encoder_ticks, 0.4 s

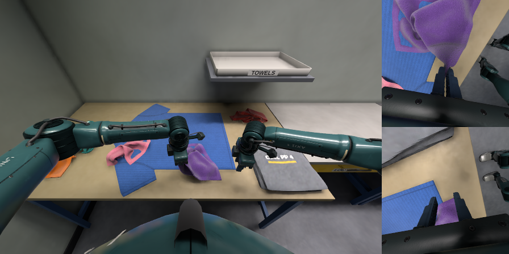R joints 71 48 -93 104 -111 75 -22, 442 -207 918, 8 -1 -100, -99 13 -8, 34. L joints 74 21 -94 96 69 -82 -4, 444 43 939, 9 2 -100, -98 -17 -9, 5. Torso joints 499. Base. Head 0 42. Camera 113 -1 1434, 74 0 -67, 0 -100 0
2854,2589,988,3236,781,2901,1794,34,2891,2290,982,3137,2831,1115,2006,5,499,0,0,2048,2047,2527

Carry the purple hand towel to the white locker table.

2825,2496,965,3189,744,2878,1749,34,2891,2290,982,3137,2831,1115,2006,7,499,0,0,2048,2049,2528
